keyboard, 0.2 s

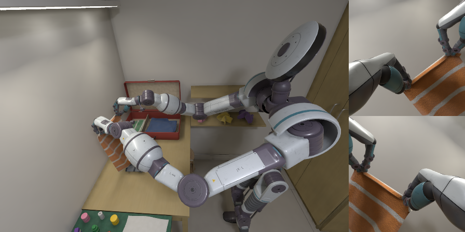R -431 600 956, -62 78 3, -78 -62 3, 0, tips 19 49 153, 30 57 153, 6 64 155. L -480 602 764, -54 79 29, 70 61 -37, 0, tips 21 -49 153, 31 -60 154, 6 -63 154. Base. Camera 1056, -3 56 83, 100 6 0

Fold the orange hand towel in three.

R> d2 f5 L> d2 f5 w1
